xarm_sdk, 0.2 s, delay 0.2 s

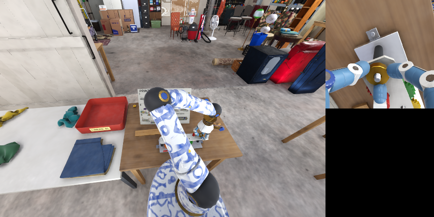R 357 -158 117, 0 0 -100, -60 80 0, 24, tips 0 -23 147, 15 10 146, -16 10 146. Base. Camera 19 142 779, 68 -8 -73, -11 -99 0
arm.set_servo_cartesian([356.6, -158.3, 116.8, -179.8, -0.1, -142.9])
arm.set_gripper_position(143)
arm.move_thumb(0.0, -22.8, 147.2)
arm.move_index(15.2, 10.0, 146.3)
arm.move_middle(-16.1, 9.7, 146.1)
base.move(0.0, 0.0, 0.0)

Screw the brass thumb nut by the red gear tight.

arm.set_servo_cartesian([356.8, -158.3, 116.6, -180.0, 0.1, -160.3])
arm.set_gripper_position(53)
arm.move_thumb(1.0, -6.7, 140.1)
arm.move_index(0.4, 4.6, 139.5)
arm.move_middle(-7.4, -7.0, 138.2)
